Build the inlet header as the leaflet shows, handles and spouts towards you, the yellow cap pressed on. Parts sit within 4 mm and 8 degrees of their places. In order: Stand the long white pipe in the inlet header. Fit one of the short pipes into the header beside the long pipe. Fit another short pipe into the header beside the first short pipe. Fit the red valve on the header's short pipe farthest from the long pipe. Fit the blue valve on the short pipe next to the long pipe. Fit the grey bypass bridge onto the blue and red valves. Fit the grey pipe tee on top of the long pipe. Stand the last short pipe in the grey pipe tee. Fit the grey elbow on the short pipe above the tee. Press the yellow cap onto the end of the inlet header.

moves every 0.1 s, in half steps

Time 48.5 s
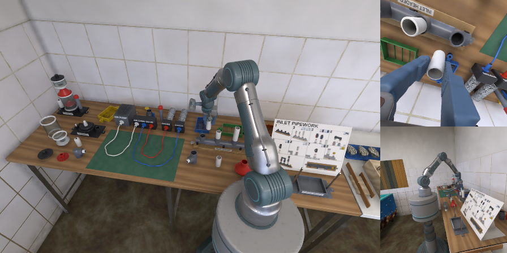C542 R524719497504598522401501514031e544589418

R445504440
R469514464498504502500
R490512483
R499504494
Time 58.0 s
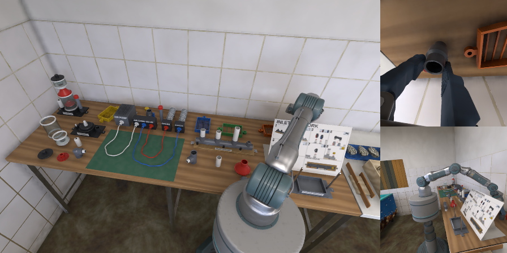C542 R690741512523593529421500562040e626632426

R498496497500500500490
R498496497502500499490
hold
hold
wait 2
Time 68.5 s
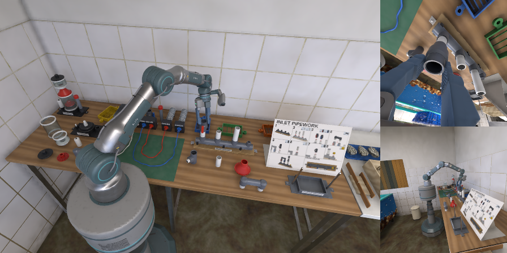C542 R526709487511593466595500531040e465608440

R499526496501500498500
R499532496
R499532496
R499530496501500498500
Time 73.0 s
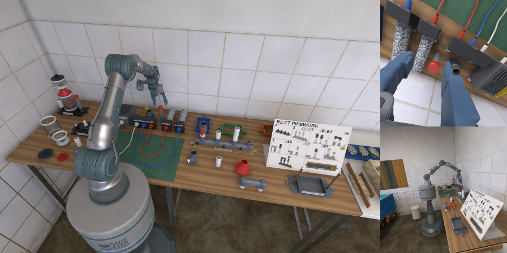C542 R440712538501600507400501500062e425599452

R417532543492424500500
R419542540494424499500
R424558539494428498500
R435570533495438498500
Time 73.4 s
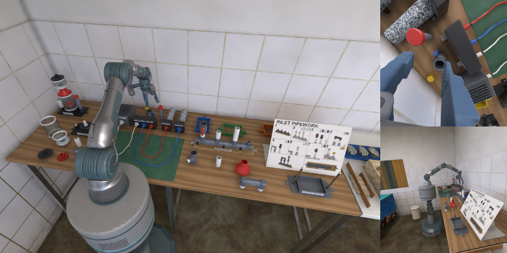C542 R423722548500600501417500445062e418612461

R456566523497460498500
R478550509500480500500
R494522500
R498506496
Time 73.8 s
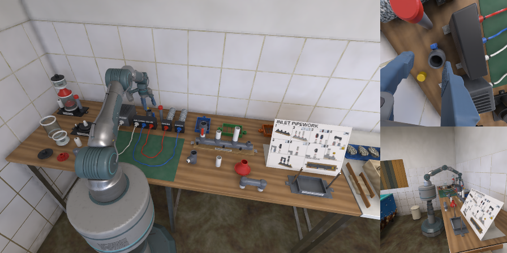C542 R419732550500600499425500434062e415622465

hold
hold
hold
R494514498500498500500
R491532498500498500492
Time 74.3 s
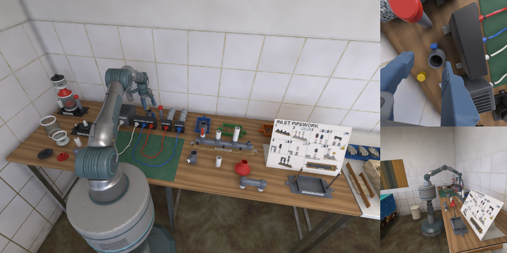C542 R418732550500600500425500434062e415622465

R493548496
R497548497503500500486
R501534499
R503518500
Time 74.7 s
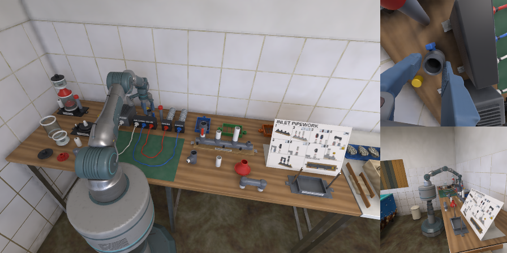C542 R418742550500600500425500433048e414628467

R503502500500500500500
hold
R499496499
R499498499500500500460
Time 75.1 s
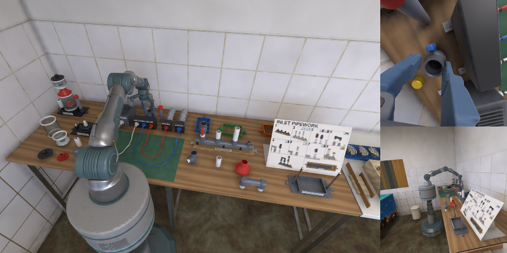C542 R418743551500600500425500433048e415629468

R499498499500500500460
R500498497500500500460
R498498496500500500490
R498498496500500500490
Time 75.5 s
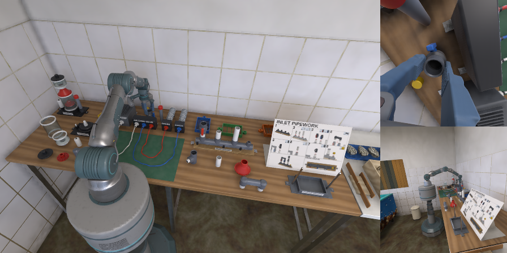C542 R418743551500600500425500433040e415629468

R498498496500500500490
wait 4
R498480496
R500456494
R508418485501504499500
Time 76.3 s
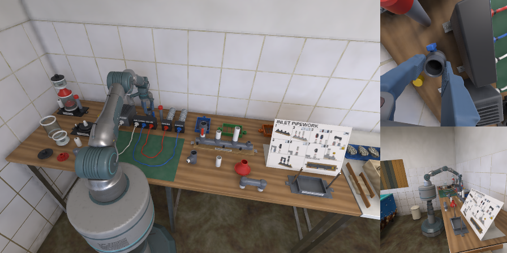C542 R418738550500600500425500433040e415627467

R517392467501510499500
R529380446500516500500
R540386429500520500500
R553398419498524499500
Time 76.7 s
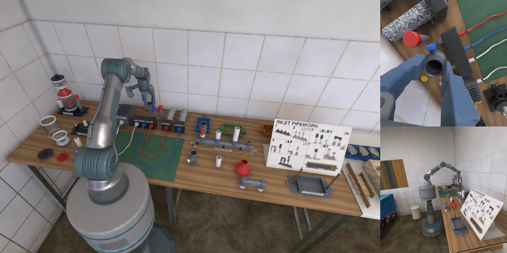C542 R425716540500600501418501442040e417606457

R560408410498528499500
R566416407497530501500
R574422407497532501500
R582428408498534499500
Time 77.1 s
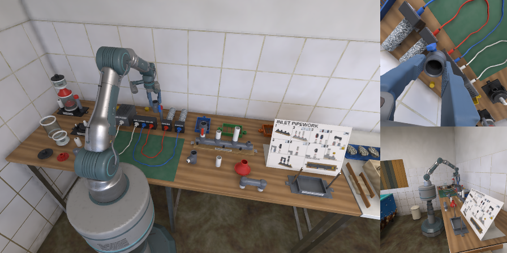C542 R439700522500600500408500461040e423588442

R587434409498534499500
R593440412498536499500
R600444417498538499500
R605450423499538498500
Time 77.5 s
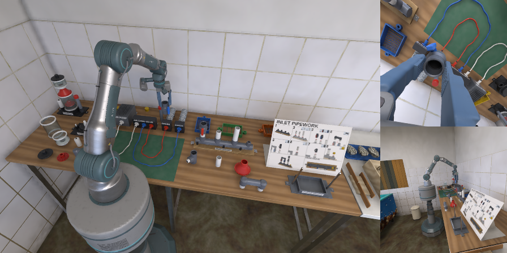C542 R458689506499600500401499485040e430577428

R610456426498538498500
R618462432498540498500
R622468438500540500500
R628474447500540498500
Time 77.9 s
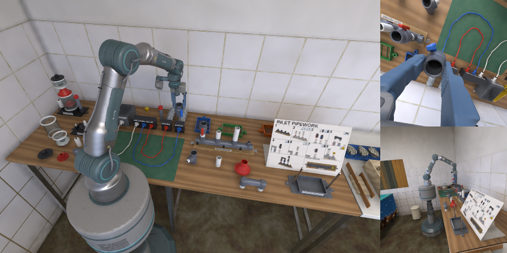C542 R482682493499600501401499511040e438574420

R631480454500540498500
R634488464498540498500
R635496471500538498500
R636510479499538498500
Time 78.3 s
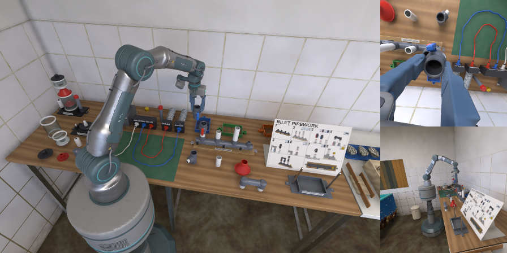C542 R508681486499600500407499538040e450578419

R635520485499538498500
R629536491499536498500
R622552497500532496500
R600574500500526496500
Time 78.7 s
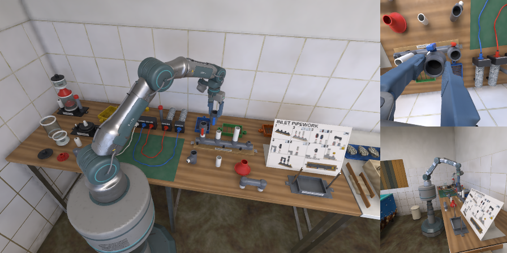C542 R531688485499600499418500557040e466592423

R576588502501518497500
R543580501502510499500
R517556499
R502526499500502497500
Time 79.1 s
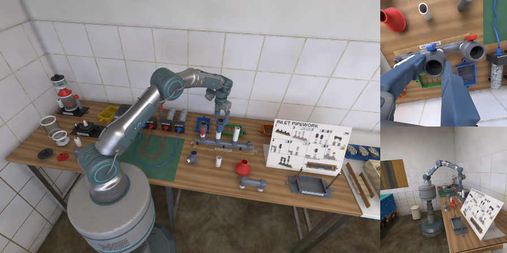C542 R542703486499600500423500564040e475604426

hold
hold
hold
hold
R497504500503492500500
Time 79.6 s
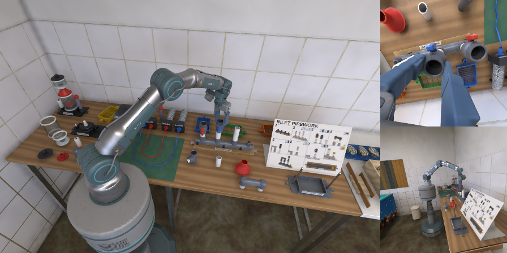C542 R542705486500600499423500564040e475605427

R494512502504486502500
R496516501
R497514500
R498518497
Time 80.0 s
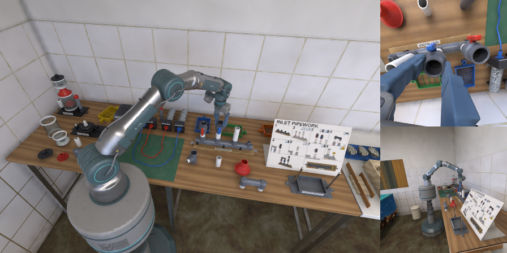C542 R542708486499600501419499559040e476606427

R496524498501498502500
R496528498
R496534498
R496540498502500503500
